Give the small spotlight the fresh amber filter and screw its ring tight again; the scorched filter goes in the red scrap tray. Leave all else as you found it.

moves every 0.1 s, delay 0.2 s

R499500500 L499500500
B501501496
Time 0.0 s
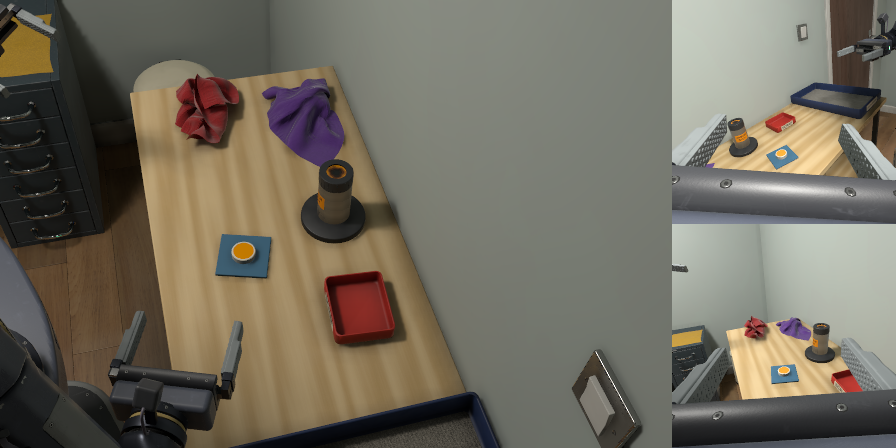C551 R467700374511507599599496489110e423629331 L395691479587507452452525416110e325625464

B502504484
B504508468
B506512452
B509514440
B510516430
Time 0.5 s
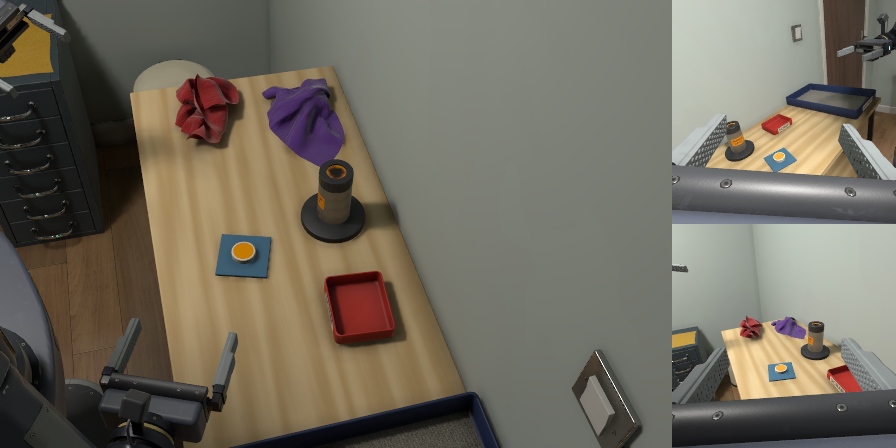C551 R466700370517507598598496483110e420629330 L399691479584507447447525419110e328625467

B511517425
R500499500 B510518424
B510517428
B509515437
B508512448
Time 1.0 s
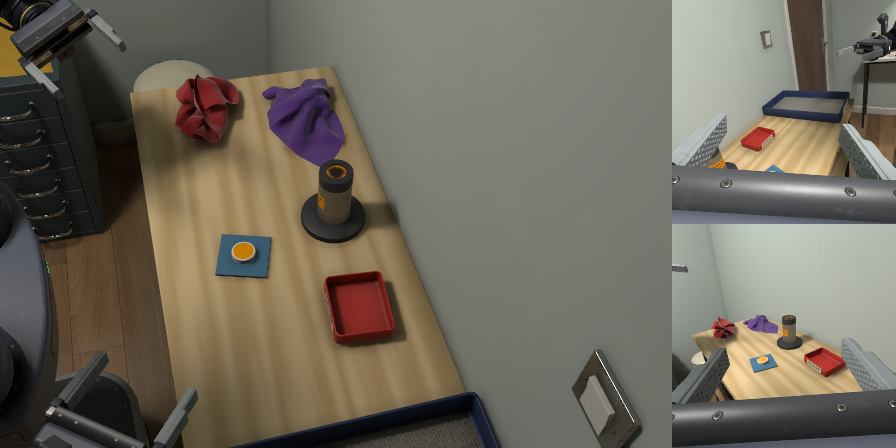C551 R457700354541507591591496459110e404629326 L419691477568507427428525435110e346625482

L500499499 B505509462
B502505479
hold
hold
hold
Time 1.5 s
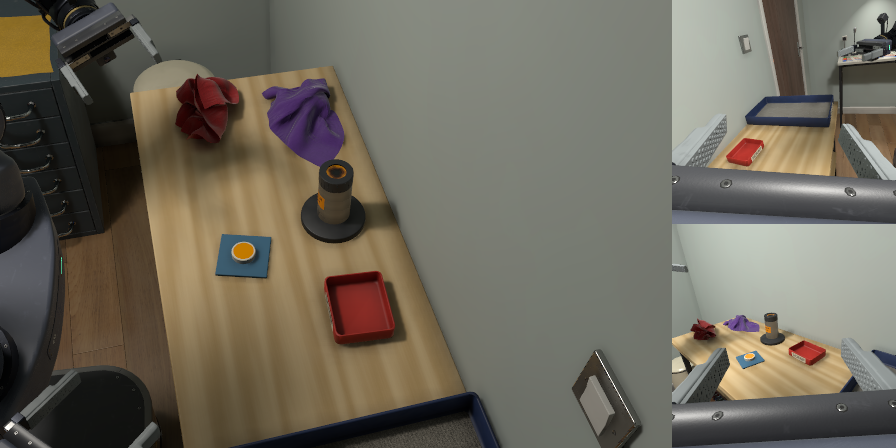C551 R450700346553507584585496447110e392629327 L430691473557507418420525446110e360625489

hold
hold
R501501505 L504502500506501495500
R504504510499499500500 L510506500514502490500
R509508519499498501500 L519510500525504483500
R514511527498498501500 L525513500533506477500
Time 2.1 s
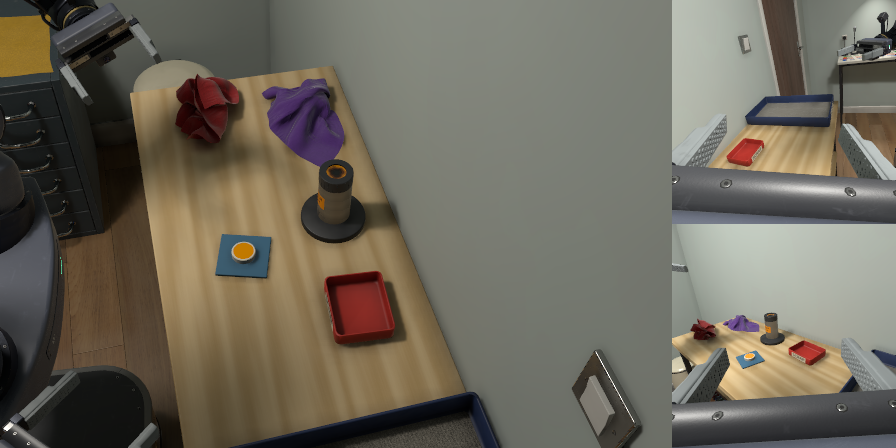C551 R450700347553507584585496447110e391629327 L431691473558508419420529447110e361625489

R518514536498497501500 L529515500537509474500
R521516541497496501500 L529516500537512473500
R522518543497496502500 L528515500536515474500
R522518544497496502500 L529515501535517474500
R522518545497496502500 L529515501534519475500
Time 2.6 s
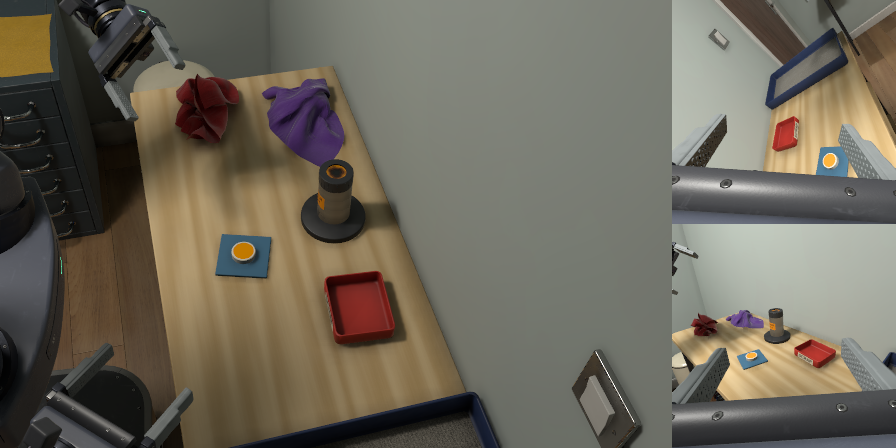C551 R458707362549510587587496451110e395631323 L443698473554530421438577486110e363626492

R522518546497496501500 L528515500534522476500
R522518544497497501500 L527514500533524477500
R523519544497497501500 L527514501533526477500
R523519544497497502500 L527515501531527479500
R522518544497496502500e540527496 L527514501530528480500
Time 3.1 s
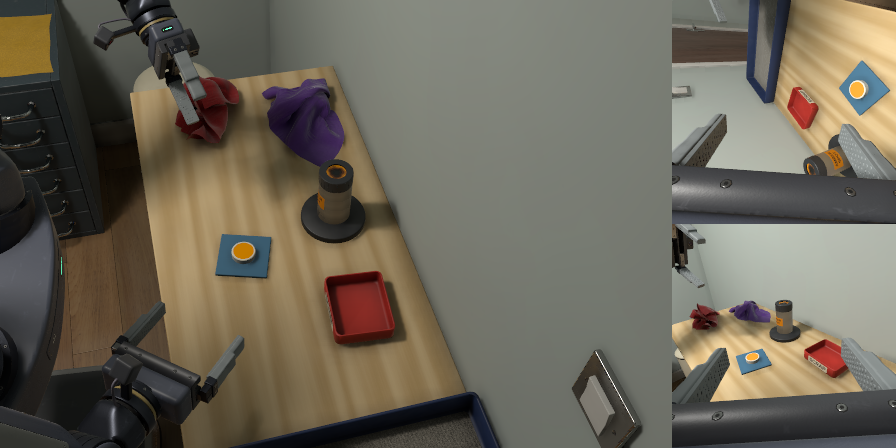C551 R470716384542516589591496458110e408640316 L458706472545553428483584552110e371628497

R523518545497496501500 L527514501529531481500
R523518544497497501500 L527514502529532482500
R522517543497497501500 L526514502527532484500
R522517543497496501500 L526513502527533485500
R523518544497496501500 L526513502526535487500
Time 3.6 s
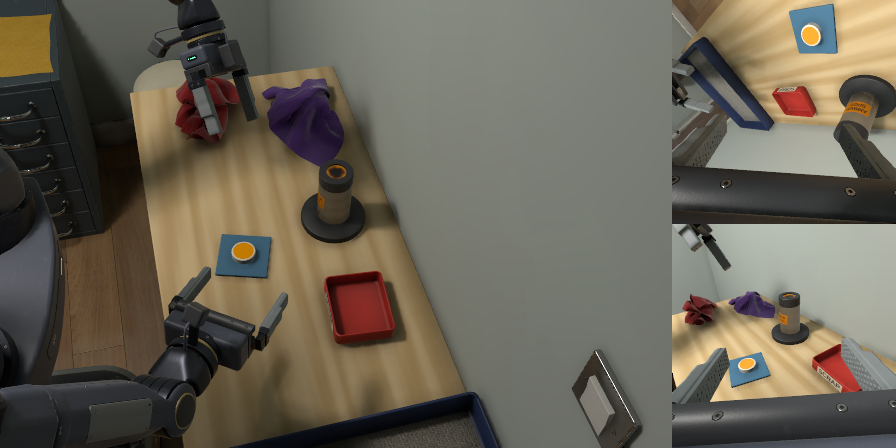C551 R482726407535521591593497465110e430653314 L473714473533574442545542579110e385632501

R523519545497496502500 L528513502526537487500
R522520544497497502500 L527513503524537489500
R521521543497497501500 L527513503523538491500
R520522542497497501500 L527513502522539493500
R520522542497496501500 L527512502521541495500
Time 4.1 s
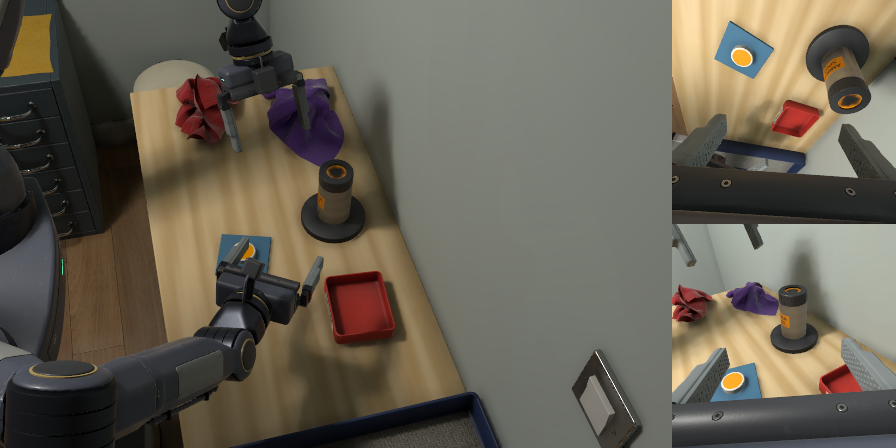C551 R494736430528527592596498472110e449666326 L487721474522590462591495542110e402638500

R519523542497496501500 L527512502520542497500
R519523542498496501500 L527512503519543499500
R516522538498497502500 L527512502517543502500
R513518531498498501500 L525511502515542504500
R509512521498499500500 L520509501511534504500
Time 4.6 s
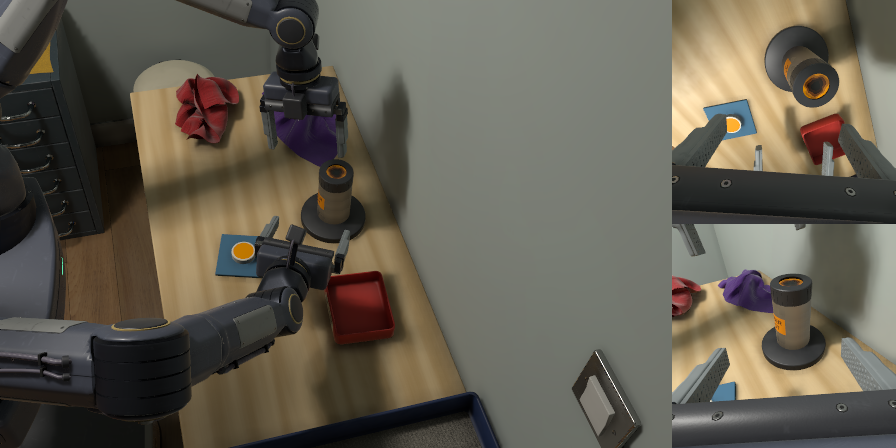C551 R504748452520532593598499479110e462677346 L502728475510598485593486467110e421649495

R505507512499499500500 L513505501507523503500
L506502500504512501500
R499500501 L501501501501504500500
hold
hold
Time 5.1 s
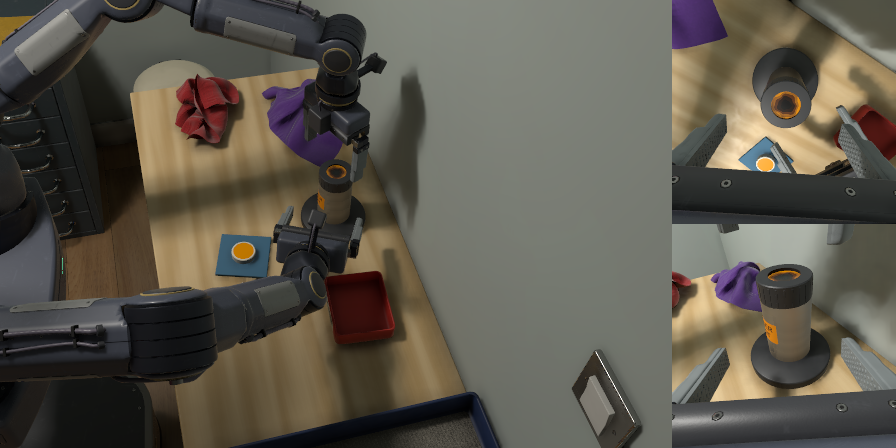C551 R509754462517534592598500482110e465682359 L511732476500600500564500423110e434660487

L499499499
hold
L498498499
R499499499 L498498499
hold
hold
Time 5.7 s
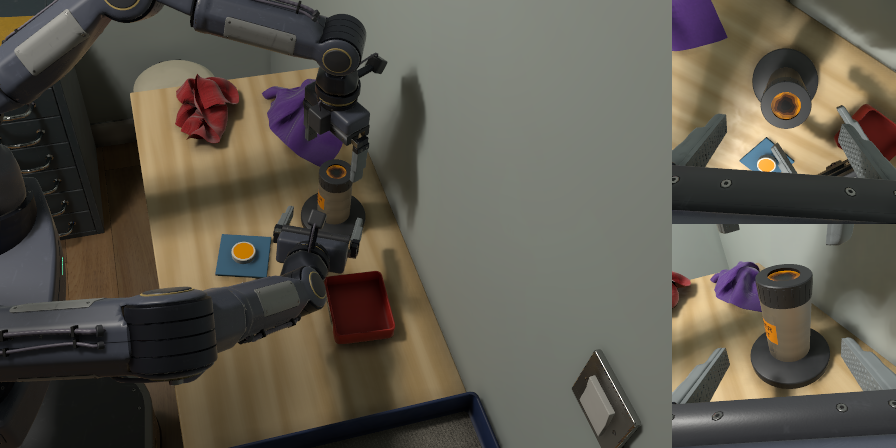C551 R509754462517534592598500482110e465682359 L511732476500600500564500423110e434660487

hold
R500501503500500500468 L499502499500500500466
R501503508 L499506500
R502506516 L500512500
R504509522 L500516501
R505511526 L501519501
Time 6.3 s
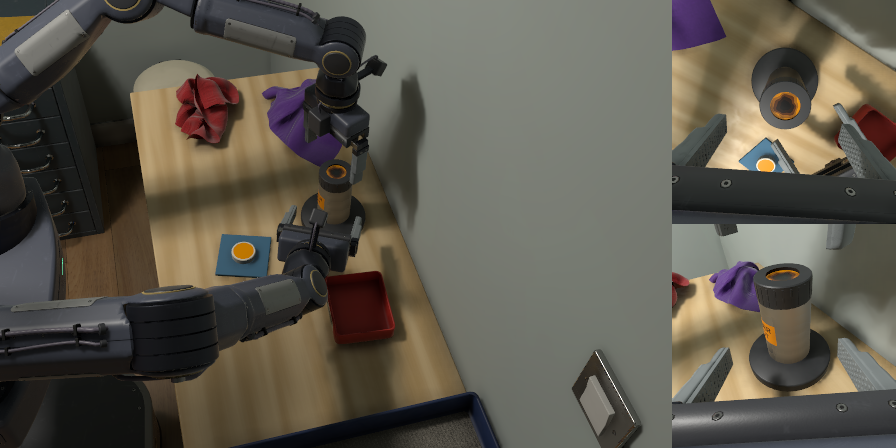C551 R509755464517534592598500482096e465683360 L511733476500600500564500423110e434660487

R506512527 L501519502
R505511527 L501519501
R505511525 L500518500501500500500
R503508519 L500514500
R502505512 L500508500
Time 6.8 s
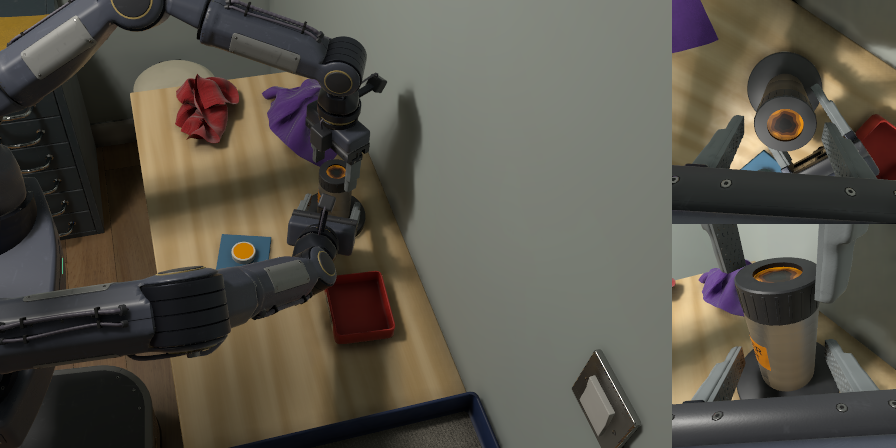C551 R512761477517534592598500482078e467691372 L512743477500600500564500423076e436664488

L499503499
L499500499
R499499499
R499499500500500500472 L499499500500500499474
hold
hold
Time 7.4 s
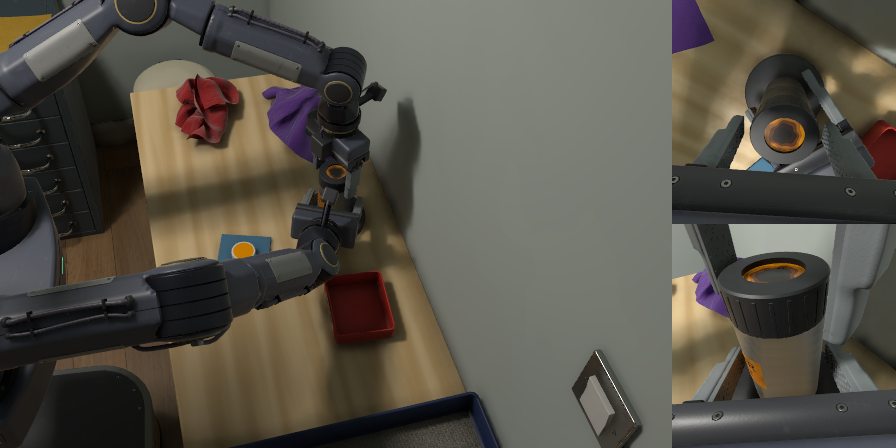C551 R513763482517534592598500482078e466695378 L512746477500600500564501423076e438666488

R499499499
L499499499
hold
hold
hold
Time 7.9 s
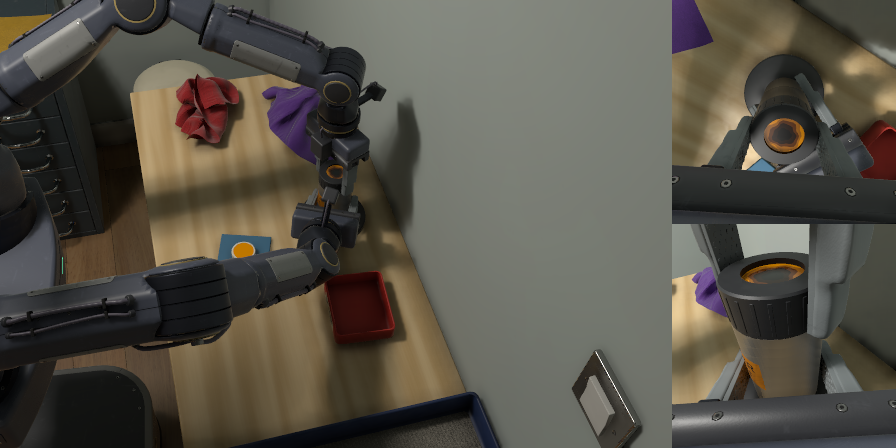C551 R514763482517534592598500482060e466695378 L513746477500600500564500423059e437666488

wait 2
L499499500500497500500
L499499500500491500500
L499499500500472500500
L499499500500453500500
L498499500500442500500
L498499500500441500500
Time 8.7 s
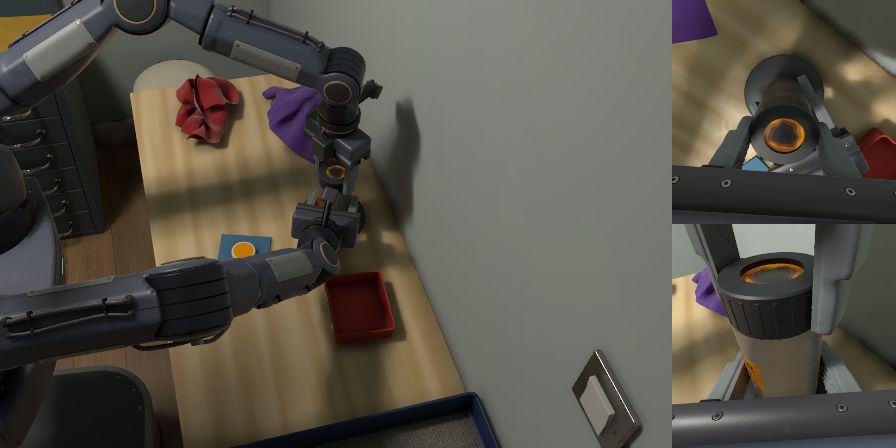C551 R514763482517534592598500482060e466695378 L513746476500600500576500435059e437665487

L498499501500440500500
L497499501500440500500
L497499501500440500500
L496499500500439500500
L496499500500440501500
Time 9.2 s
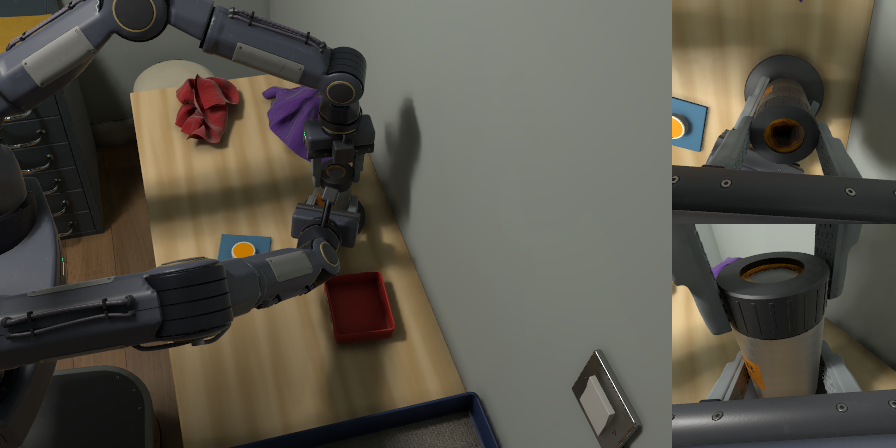C551 R514763482517534592598500482060e466694378 L513746476500600500595499530059e438663482

L496499500500441501500
L495499499500440501500
L495499499500440501500
L495499498500441501500
L495499498500440501500
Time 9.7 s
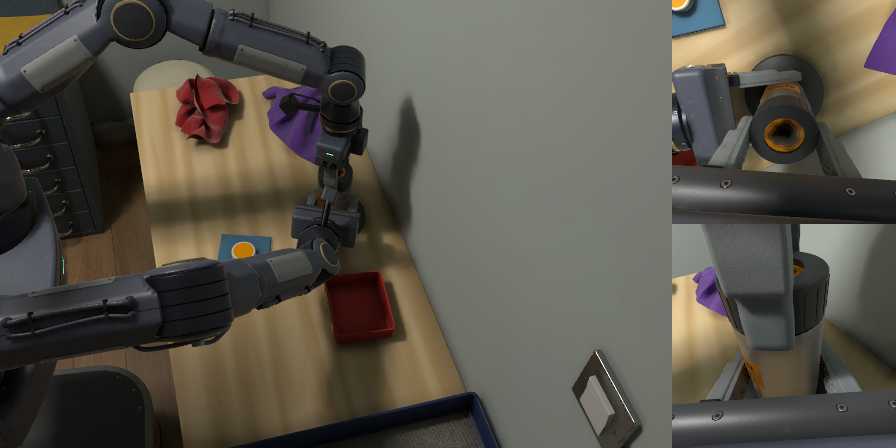C551 R513763482517534593598499483060e466695378 L513746477501600500520500598059e438662477

L495498498500439501500
L495498497499441501500
L495498497499440501500
L496498496500440501500
L496498496500441501500
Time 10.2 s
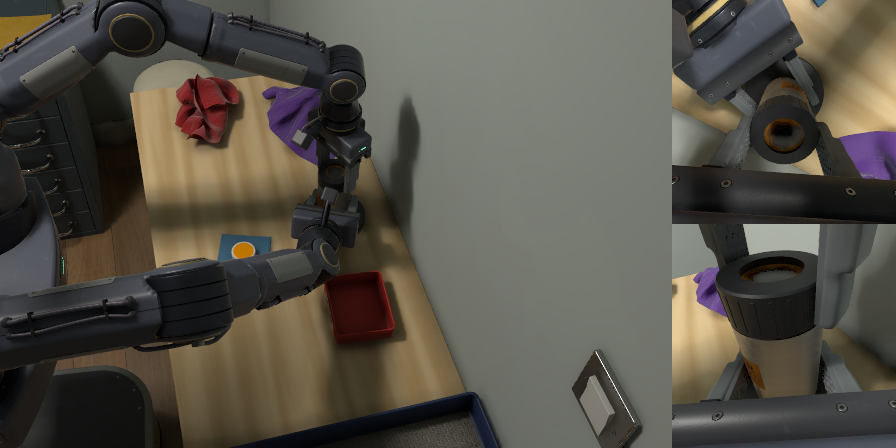C551 R513763482517534593598499483060e466695378 L513746478501600500426500567059e438661471

L497498496500441501500
L497498496499439500500
L497498496500440500500
L498497496500440500500
L498497496500441500500
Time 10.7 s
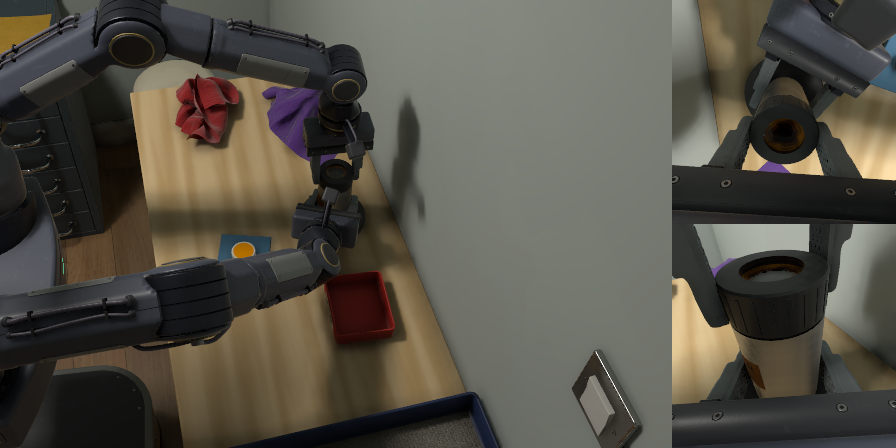C551 R514763482517534593598500482060e466694378 L513746478500600500405501469059e439661465

L499497496500450500500
L499497496500462500500
L499497497500478500500
L499497497500491500500
hold
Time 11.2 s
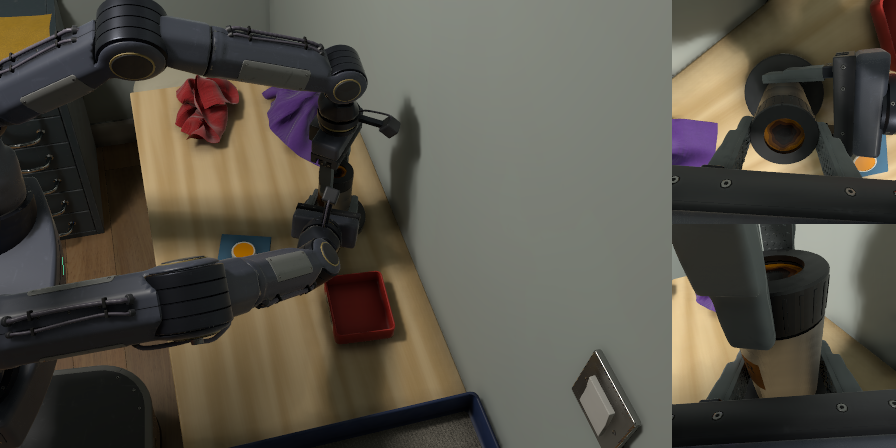C551 R514763482517534592598500482060e466694378 L512746477500600500466500406059e439662460

hold
L500497497500504500510
L500497497500510500508
L500497497500530500500
L500497497500550500500
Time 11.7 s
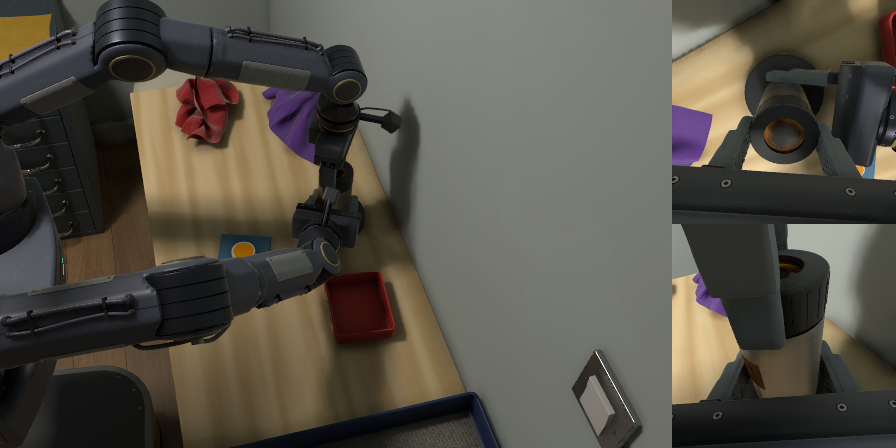C551 R514763482517534592598500482060e466694378 L512746477500600500473500404059e439662459

L500497497500562500500
L499499498500565500500
L499500499500564501500
L499499500500563501500
L499499500500564500500
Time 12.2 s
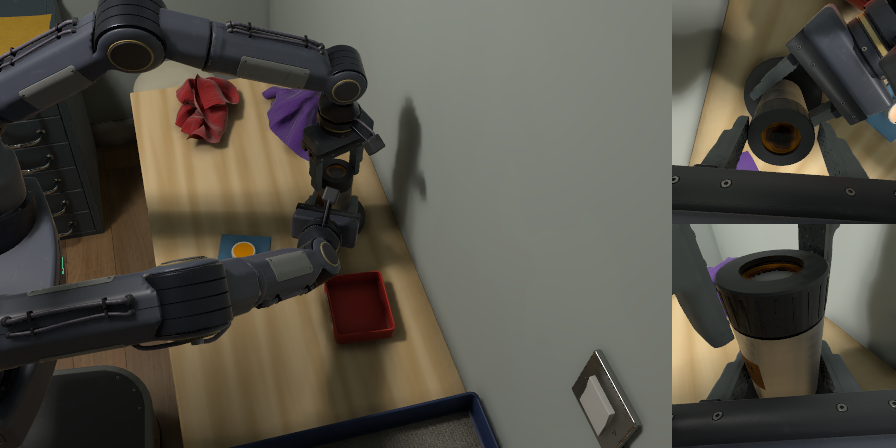C551 R514763482517534592598500482060e466694378 L513745476500600501411501454067e439661464

L498499500500563500500
L498500499500565500500
L499499499500563500500
L499499500500564500500
L499499500500564501500
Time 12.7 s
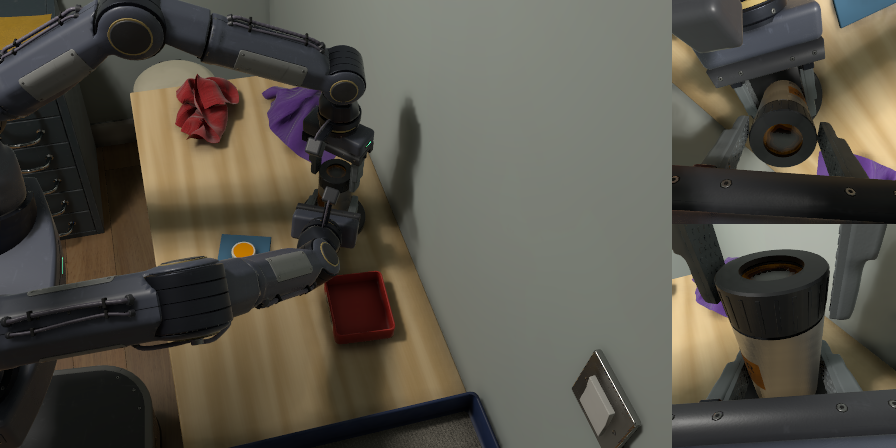C551 R514763482517534592598500482060e466694378 L513746476500600501420500560067e438660471

L499500500500564501500
L499500499500563500500
L498499500500565500500
L498499499500565500500
L499499499500563500500
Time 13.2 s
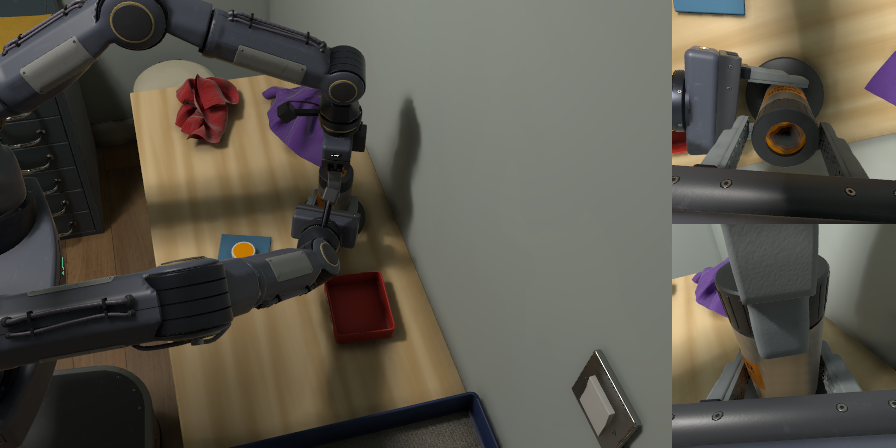C551 R514763482517534592598500482060e466694378 L513746477500600500518500598067e438662477

L499499499500563500500
L499499500500563500500
L499500500500563500500
L499500500500563500500
L499499499500559500485
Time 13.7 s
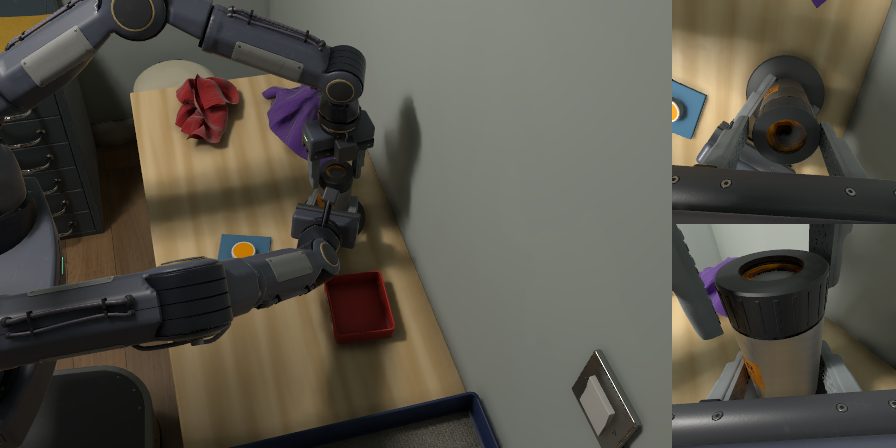C551 R514763482517534592598500482060e466694378 L513746476500600500597500525067e438663483

L499499499500536500500
L498499500500507500500
L498499500500474500500
L499499500500450499500
L498499500501438500500
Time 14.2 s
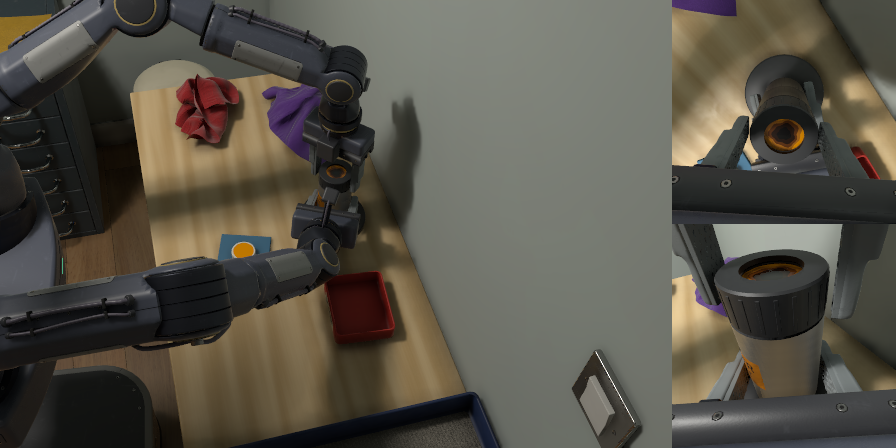C551 R514763482517534592598500482060e466694378 L513746477500600500588500453067e438665486

L498499500500436500500
L498499500500436500500
R499499500500501500500 L497499500500435500490
L497499500500435500500
L497499499500436500500
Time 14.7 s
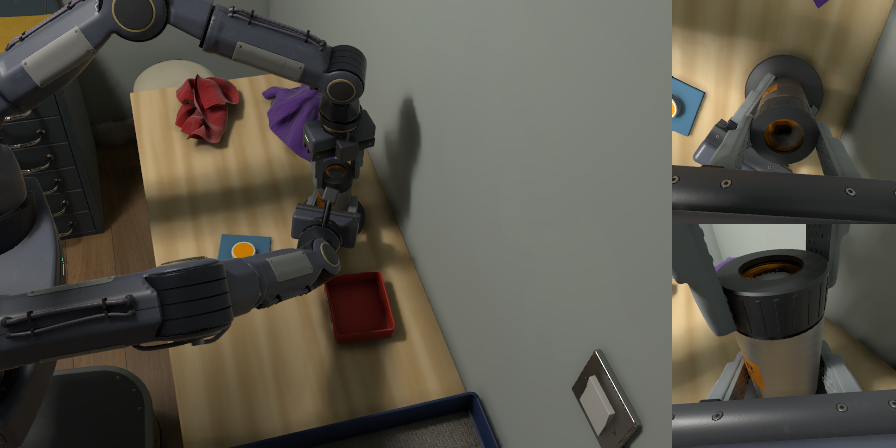C551 R514763482516534592598500482060e466694378 L513746476500600500588500548059e438663482

L497499499500435501500
L497499499500435501500
L496498499500436501500
L496498498500435500500
L496498498500436500500
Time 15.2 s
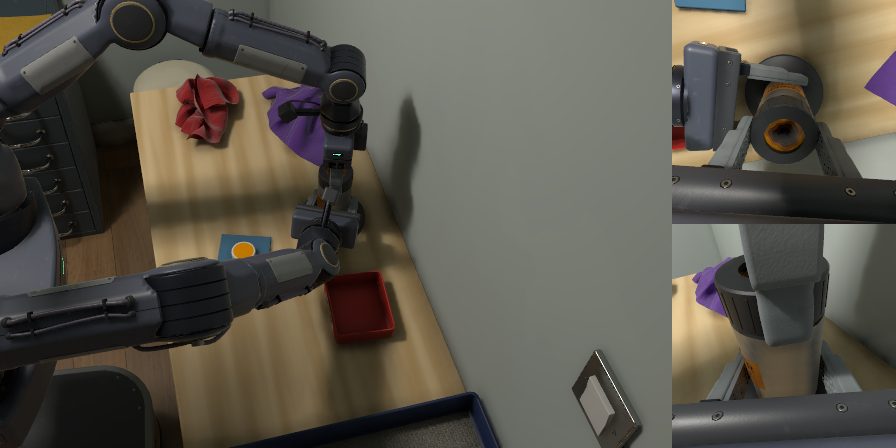C551 R514763482517534592598500482060e466694378 L513745477500600500495500600059e438662476

L497498497500437501500
L497498497500435501500
L497498497500436500500
L497498497500436500500
L497498497500436500500
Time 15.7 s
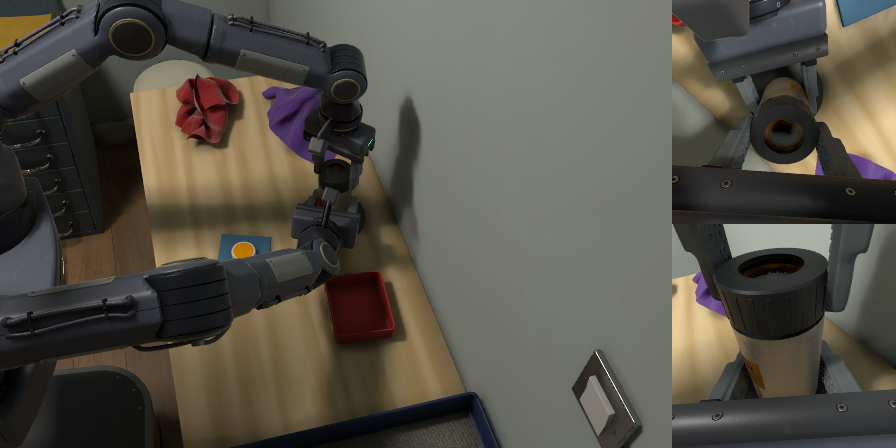C551 R514763482517534592598500482060e466694378 L513745477500600501408500538059e439661470

L498498497500436500500
L498498497500436499500
L499497497500436499500e503505483
L499497497500440499500
L499497497500461499500
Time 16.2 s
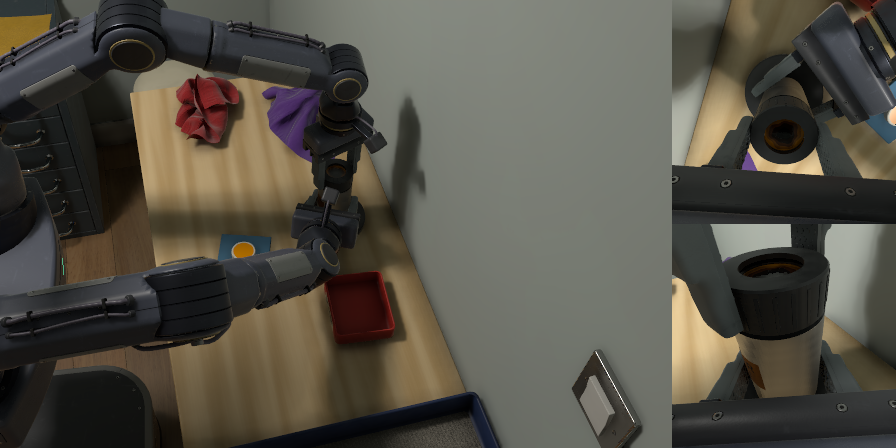C551 R514763482517534592598500482060e466694378 L513745477500600500426500433059e439661463

hold
hold
hold
L499499500500500500500
hold
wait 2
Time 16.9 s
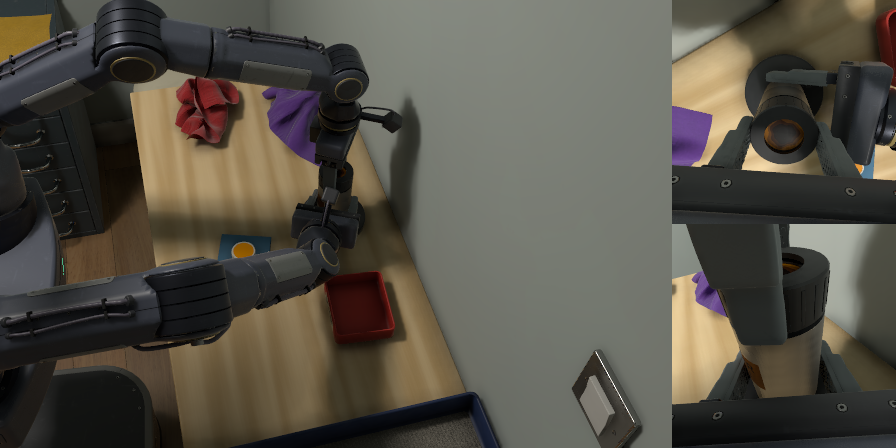C551 R514763482517535592598500482060e466694378 L513745477500600500473500404059e440662459

L499498498500503500510
L500498498500509499508
L500498498500529499500
L499498499501549500500
L498499500500561500500
L499499500500563500500
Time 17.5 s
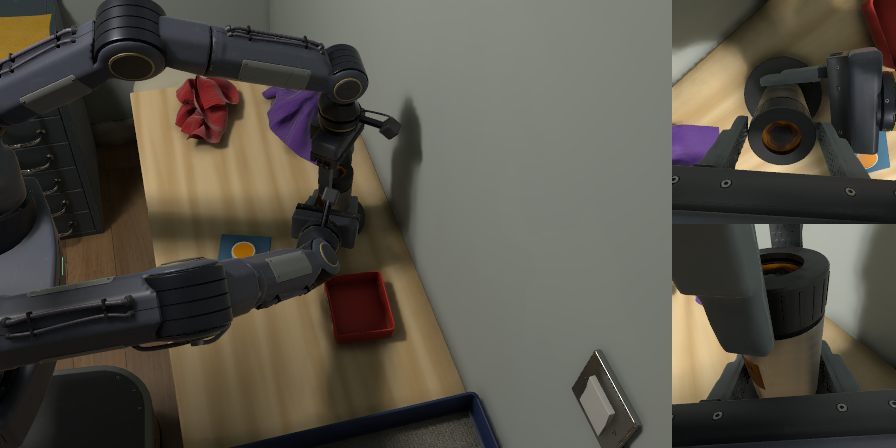C551 R514763482517535592598500482060e466694378 L513745476500600500448500414069e439662460

L499499500500563500500
L499499500500564500500
L499499500500563500500
L498500500500564501500
L498500499500564500500
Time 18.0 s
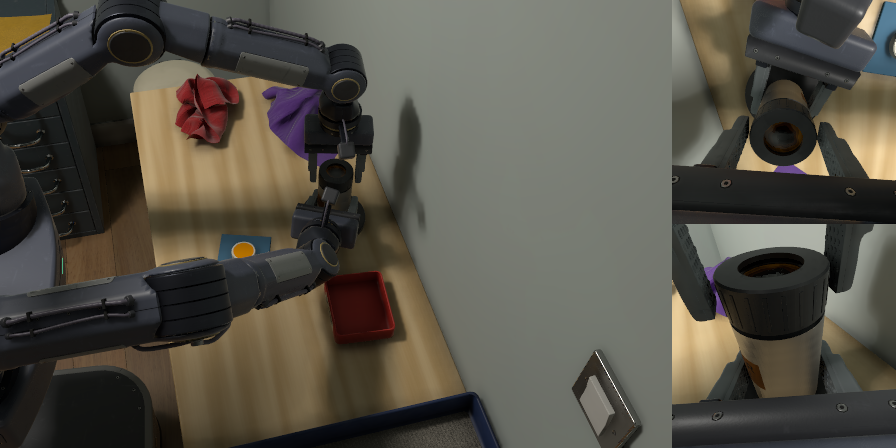C551 R514763482517535592598500482060e466694378 L513745476500600500400500509067e439660466

L499499500500564500500
L499499500500563500500
L499499500500562500500
L499499500500563500500
L498499500500564500500
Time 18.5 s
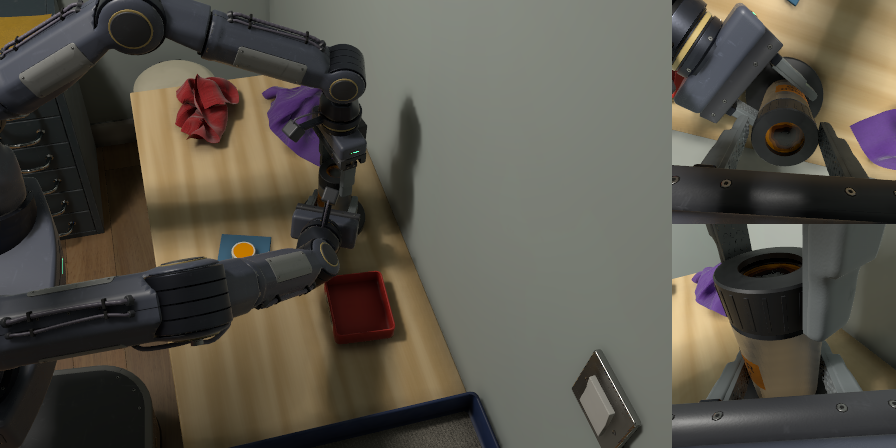C551 R514763482517535592598500482060e466694378 L513745476500600500464500593067e438661473

L498500500500565500500
L499500499500563500500
L499500500501563500500
L499499499501564500500
L498499500500565500500
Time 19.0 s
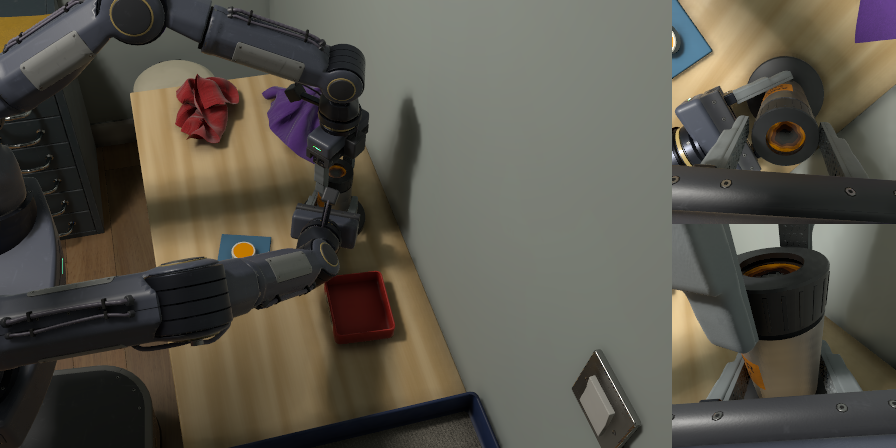C551 R514763482517535592598500482060e466694378 L513745476500600500568500573067e438662479

L499499500500564500500
L499500500500563500500
L499499499500559500485
L499499500500535500500
L499499500500506500500
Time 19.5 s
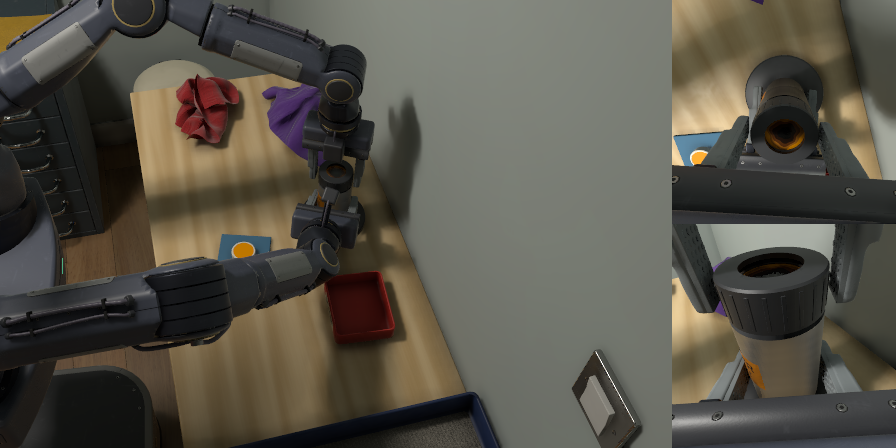C551 R514763482517535592598500482060e466694378 L513745476500600500595500470067e437664485

L498500499500474500500
L498499499500450500500
L498499499500438500500
L498499499500437500500
L498499500500436500490
